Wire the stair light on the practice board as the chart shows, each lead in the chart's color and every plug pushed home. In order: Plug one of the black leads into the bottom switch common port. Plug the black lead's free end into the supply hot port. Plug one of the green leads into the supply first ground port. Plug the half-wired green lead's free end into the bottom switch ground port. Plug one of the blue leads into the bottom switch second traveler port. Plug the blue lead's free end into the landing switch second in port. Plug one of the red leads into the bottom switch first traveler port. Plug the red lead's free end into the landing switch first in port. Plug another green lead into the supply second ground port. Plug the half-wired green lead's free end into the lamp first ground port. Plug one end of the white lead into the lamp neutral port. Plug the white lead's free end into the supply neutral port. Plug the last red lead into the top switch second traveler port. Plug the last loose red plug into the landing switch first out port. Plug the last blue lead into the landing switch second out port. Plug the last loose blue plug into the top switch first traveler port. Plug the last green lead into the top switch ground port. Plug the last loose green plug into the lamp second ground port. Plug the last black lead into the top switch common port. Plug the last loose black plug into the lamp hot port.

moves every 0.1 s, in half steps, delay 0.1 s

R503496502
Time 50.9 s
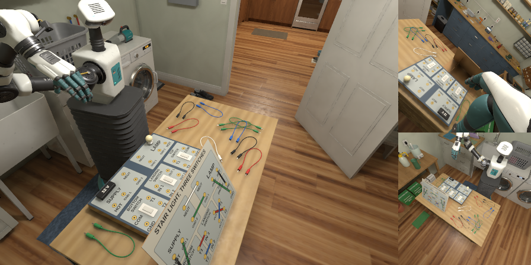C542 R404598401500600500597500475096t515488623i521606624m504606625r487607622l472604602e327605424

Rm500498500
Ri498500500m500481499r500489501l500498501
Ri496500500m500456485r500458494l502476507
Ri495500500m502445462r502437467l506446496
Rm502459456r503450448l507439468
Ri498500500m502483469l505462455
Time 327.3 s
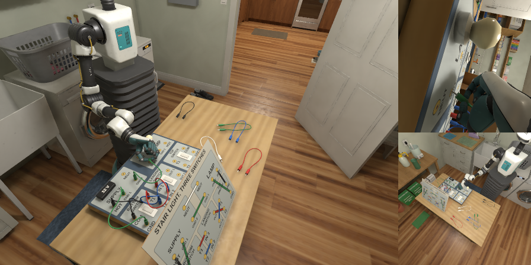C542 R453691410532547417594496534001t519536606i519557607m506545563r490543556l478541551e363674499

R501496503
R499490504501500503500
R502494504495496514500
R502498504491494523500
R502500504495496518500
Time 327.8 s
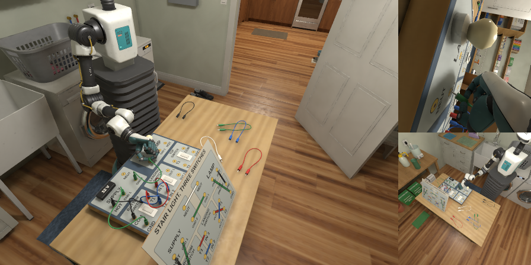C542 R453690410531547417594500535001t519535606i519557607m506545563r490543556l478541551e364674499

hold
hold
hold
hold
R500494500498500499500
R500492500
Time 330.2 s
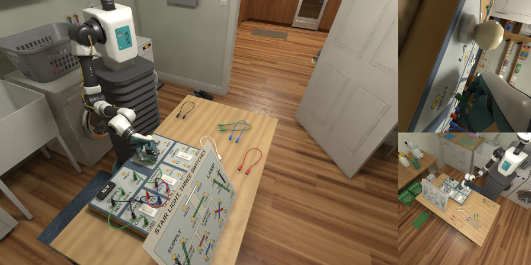C542 R453691410529547416593508536001t519536606i519557607m506545563r490543556l478541551e365674499

R501498503
Rt500510495
hold
hold
R499498504502500501500
R497496508503500502500
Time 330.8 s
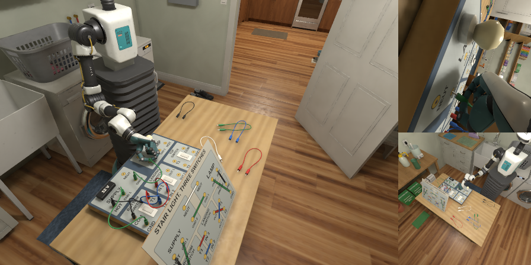C542 R453691410529547416593507536001t519535606i519557607m506545563r490543556l478541551e365674499

R498496511506500502500
R498496511506500502500
R498498511506500502500
R496500509505500503500
R495500511505500503500
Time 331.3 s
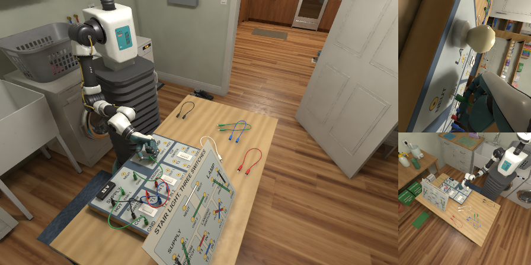C542 R453691412528551419593507536001t518535606i519557607m506545563r490543556l478541551e365674499

R495500511506500502500
R497502508
hold
hold
R498498503t502515493i504484488
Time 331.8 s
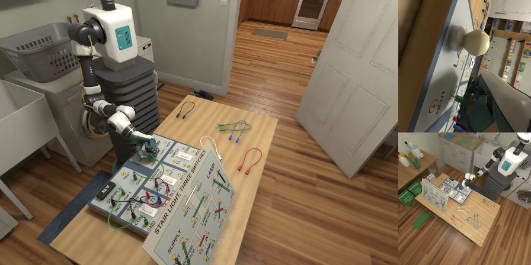C542 R452691413528554420593507537001t517535606i518557607m506545563r490543556l478541551e365674499

R498496503t502516492i504483487
Rt502518491i504482486
hold
hold
R498494506492500494500
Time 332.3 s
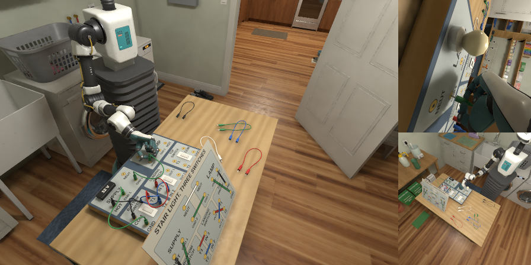C542 R452691413527554420593507537001t517535607i519557607m506545563r490543556l478541551e365674499

R497492508485500490500
R498492506487500494500
R501492503
hold
hold
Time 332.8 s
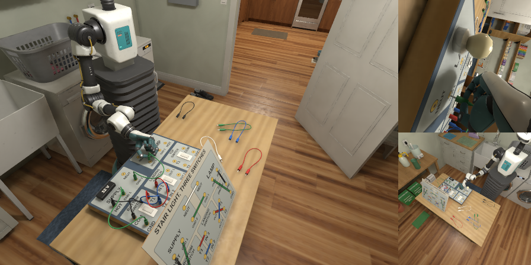C542 R452690414530547417593505536001t517535607i519557607m506545563r490543556l478541551e363674502

hold
hold
R503498499502500494500
R504498498503500488500
hold
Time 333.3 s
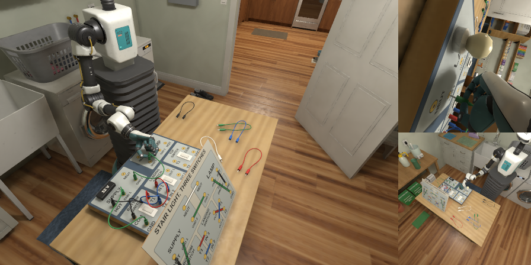C542 R452690414530547417593503536001t517535607i519557607m506545563r490543556l478541551e363674501

R500496500
hold
hold
hold
Rt504518490
Rt503516492i503483488
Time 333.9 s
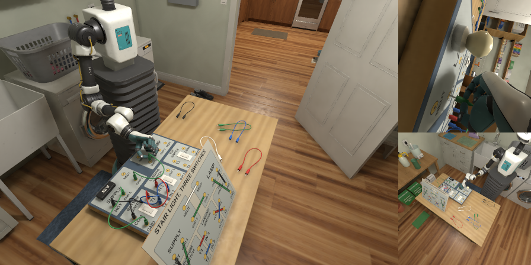C542 R452690413532547418593500536001t517535607i519557607m506545563r490543556l478541551e361674501

R503498502
R503500502t503514493i503484489
R502502501i503485489
R502504501
R501504503t503513494i503486490
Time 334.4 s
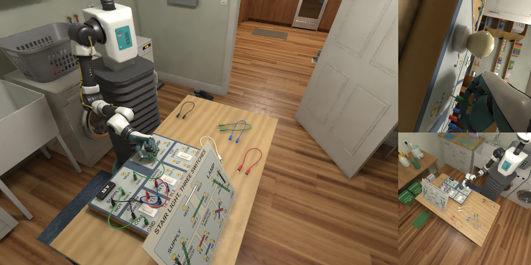C542 R452690413532547418593500536001t517535607i519557608m506545563r490543556l478541551e362674501

R499504504506500502500
R499506509515500506500
R499506509517500507500
hold
hold
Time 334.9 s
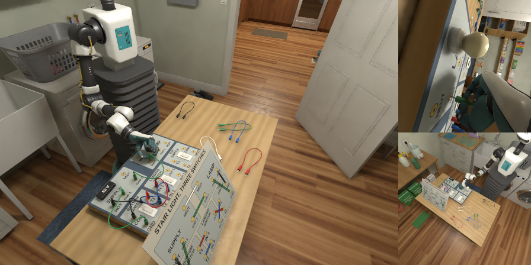C542 R452691414531553421593499536001t517535607i519557608m506545563r490543556l478541551e362674499

hold
hold
R498506506t504518490i504482487
R498512506t504520489i504481486
R498516506
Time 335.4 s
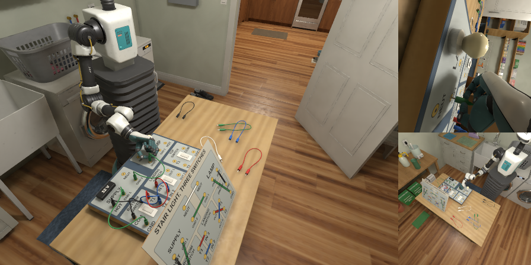C542 R452692414531554421593499536001t517535607i519557608m506545563r490543556l478541551e362674499

R498518506t504520488i505481485
R498518506
R497522505
R498524503
R498526503
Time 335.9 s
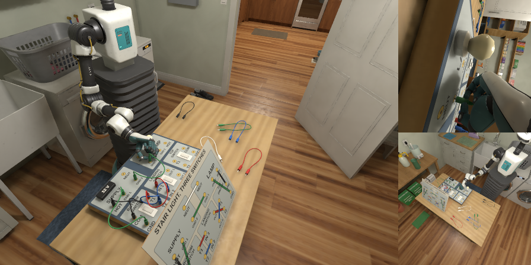C542 R452693414531553421593499536001t516536606i518557608m506545563r490543556l478541551e362674500

R498524503t506519490
hold
hold
R499508504
R499498504
R499494504
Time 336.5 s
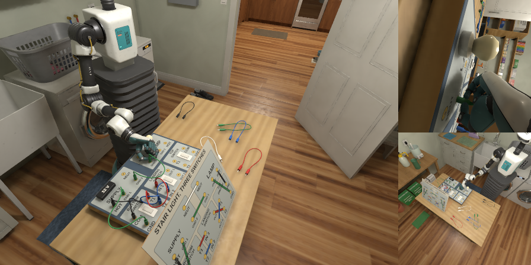C542 R452695414531553421593499536001t516536606i518557608m506545563r490543556l478541551e362674500

R499492504
R499492504
hold
hold
Rt503510495i503489493
Rt499500500i500499500
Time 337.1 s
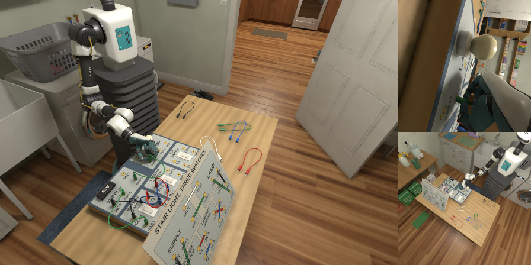C542 R452694414531554422593500536001t517536607i518557608m506545563r490543556l478541551e362674500

Rt499498500i498502500
Rt499496500i496504499
Rt500494500i498507499m500499503r500499502l500499501
Rm500499506r500497503l500498505
Rt500498500r500498506
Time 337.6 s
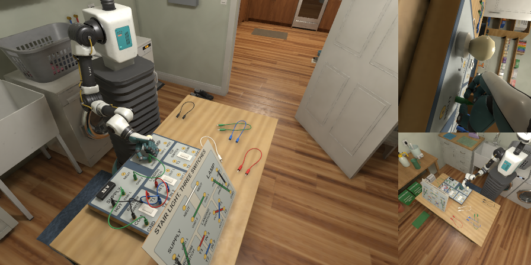C542 R451694414531554422593499536007t517532607i518562608m506545563r490542556l478541551e362674500

Ri500501500m500500506r500499504
Ri500499500m500500505r500500503l501500502
Ri500499500m500499505r500500502l501500502
Rr500500502
Rr500500502l500500502
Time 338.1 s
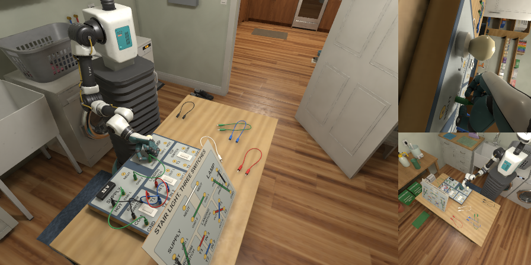C542 R451694414531554422593499536010t517529607i517565608m506544572r490540563l479539557e362674500

R498494506r500500502l500500502
R494488515r500500502
R492476526
R490460532
R490444532
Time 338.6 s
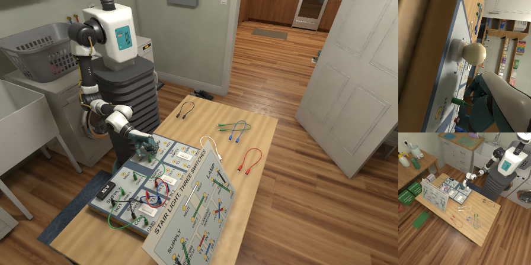C542 R450691418531554422593499536009t517530607i518564608m506543574r490540566l478539559e360674502

R492428526
R494414515503502499500
R498402503506506495500
R495396489511514491500
R485396475518522488500
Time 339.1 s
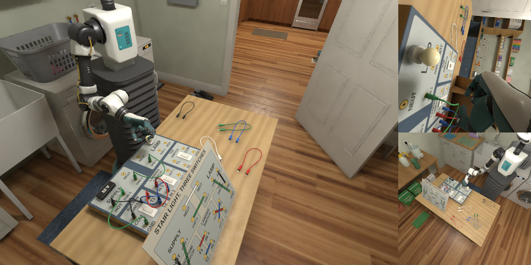C542 R448669422530556423594496533009t517530607i518564608m506543574r490540566l478539559e358673499

R470402465521532487500
R454418457524542490500
R441438452524550493500
R432456451521552495500
R426472452518554498500
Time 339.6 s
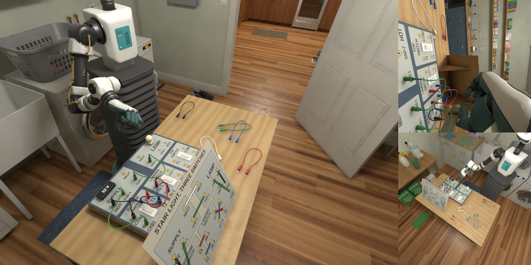C542 R435649411508570429599484496009t517530607i518564608m506543574r490540566l478539559e356665481

R422480451516556499500
R419486452512558496500
R416492452511558495500
R417494455508556496500
R415494458505558493500
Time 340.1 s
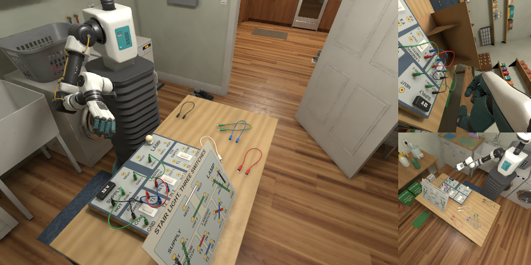C542 R412645397478579442582484446009t517530607i518564608m506543574r490540566l478539559e347655470

R413496460503558492500
R415500461502556489500
R426500466501550488500
R445500477500538490500
R467498487499524494500
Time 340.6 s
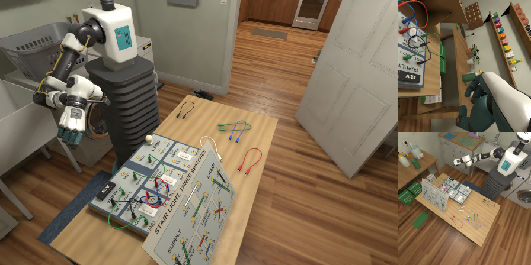C542 R390646387461583460545479413009t517530607i518564608m506543574r490540566l478539559e335644464

R489498495
R500496500500504500500
hold
hold
B500501504
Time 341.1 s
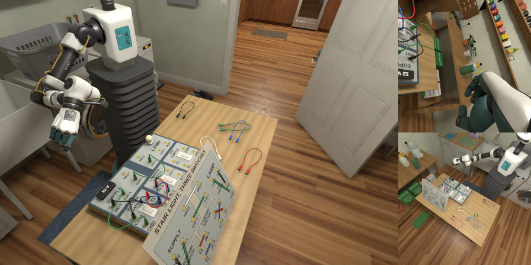C542 R387646386460584463537479410009t517530607i518564608m506543574r490540566l478539559e334642463

B499506516
B498512532
B497518547
B496523558
B495526565
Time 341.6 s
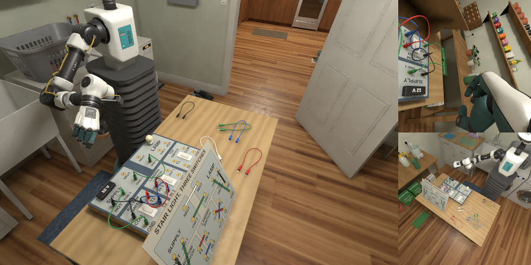C542 R408646391464584459547479414009t517530607i518564608m506543574r490540566l478539559e345642462

B495526569
B495525566
R497500498 B496523560
B497518548
B498512533
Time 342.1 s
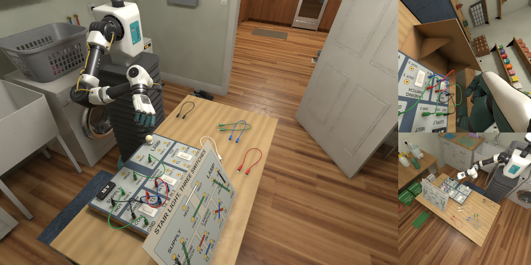C542 R454646412475584452566479428009t517530607i518564608m506543574r490540566l478539559e375642466

B499506517
B500504510
B502507518
B505513534
B506519549
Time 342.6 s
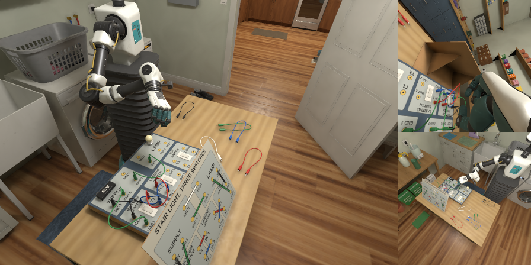C542 R468646420479584450572479434009t517530607i518564608m506543574r490540566l478539559e386641468

B507523561
B508525567
B508526568
B507525564
B507522558
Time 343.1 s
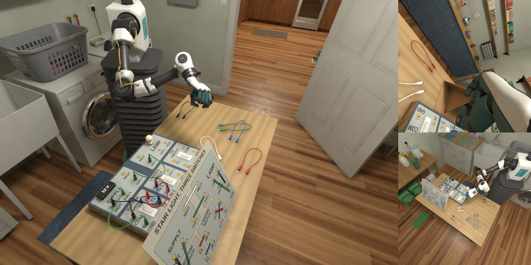C542 R511646453491584446585479452009t517530607i518564608m506543574r490540566l479539559e418642479

B506517546
B504511531
B501505514
hold
hold
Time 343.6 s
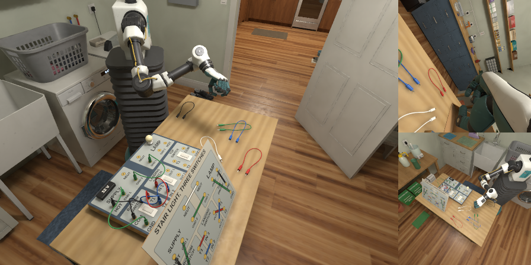C542 R529646473497584446590479463009t517530607i518564608m506543574r490540566l479539559e437641489

hold
hold
hold
hold
hold
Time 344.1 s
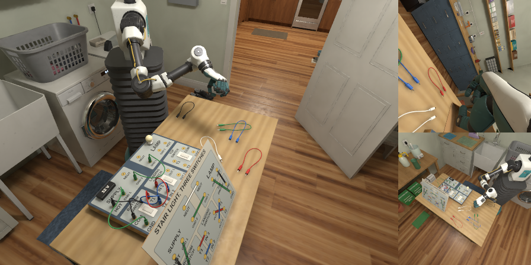C542 R529646473498584446590479463009t517530607i518564608m506543574r490540566l479539559e437642489

hold
hold
R501502503
R499514504e498512496
R499528504e497524493
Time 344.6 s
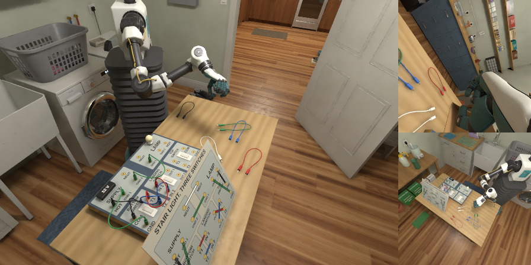C542 R529647472498584446590479463009t517530607i518564608m506543574r490540566l479539559e437642489

R501542503e498536492
R502544501e497538493
R501548503e495538494
R502540504e496532492
R502534504e498528489
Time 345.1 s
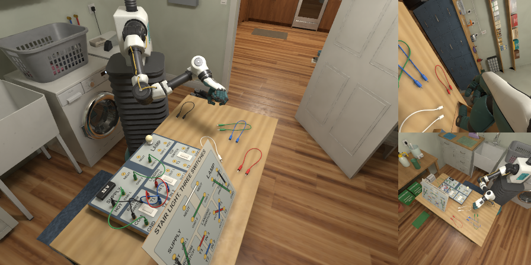C542 R529659472497584446590479463009t517530607i518564608m506543574r490540566l479539559e436652489

R501534503e497524486
R501538503e496524485
R501538503e496522485
R499538504e496520485
R501534503e495516482
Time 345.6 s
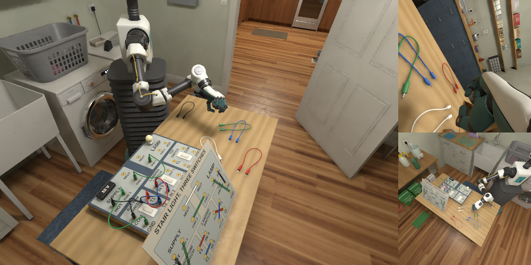C542 R529671472497584446590479463009t517530607i518564608m506543574r490540566l479539559e435661487

R501534503e495510479
R501532503e495502475
R501534503e494496474
R502540504501500503500e499510484
R502542504e498490474
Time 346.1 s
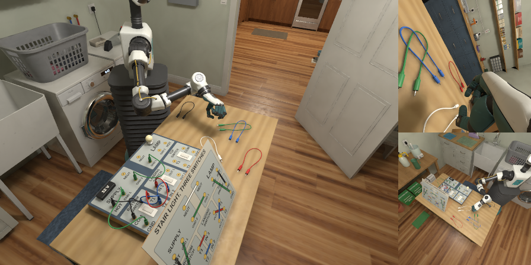C542 R529681472497584446590479463009t517530607i518564608m506543574r490540566l479539559e434664482

R502534504e501464467
R502518504499500502500e502474479
hold
hold
hold
